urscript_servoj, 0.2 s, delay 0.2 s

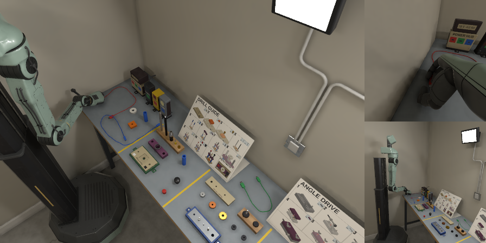R joints -69 -12 92 -10 -34 58, 227 440 1, -24 46 -86, 89 46 0, 14, tips 22 33 129, 23 80 131, 8 53 89, -14 48 80. Torso joints 825. Base. Camera 510 -985 1379, 15 62 -77, 97 -23 0
servoj([-1.2080, -0.2080, 1.6053, -0.1676, -0.5921, 1.0133])
rq_move(224)
set_thumb([0.022, 0.033, 0.129])
set_index([0.023, 0.080, 0.131])
set_middle([0.008, 0.053, 0.089])
set_ring([-0.014, 0.048, 0.080])
set_torso([0.825])
set_base([0.000, 0.000, 0.0000])

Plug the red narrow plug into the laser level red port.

servoj([-1.1382, -0.2399, 1.6389, -0.0804, -0.5849, 0.8926])
set_ring([-0.014, 0.048, 0.079])
